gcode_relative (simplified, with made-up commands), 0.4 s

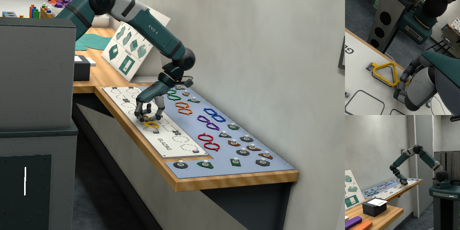R 83 -415 10, -11 -1 -99, 4 100 -1, 0, tips 18 37 106, 19 54 107, 6 45 63. Base. Camera -1550 187 653, 87 -36 -33, -35 -93 11

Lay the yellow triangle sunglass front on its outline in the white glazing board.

G91 G1 X-0.3 Y0.2 Z-8.9
